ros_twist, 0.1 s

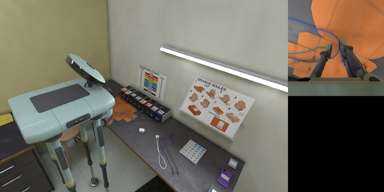R 439 255 815, 0 0 -100, -45 89 0, 24. Base. Camera -204 -777 1808, 63 56 -55, 70 -71 8

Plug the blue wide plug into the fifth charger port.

twist: {linear: {x: 0.004, y: -0.003, z: 0.025}, angular: {x: 0.00, y: 0.00, z: 0.00}}
gripper: {position: 0.024}
cmd_vel: {linear: {x: 0.000, y: 0.000}, angular: {z: 0.00}}
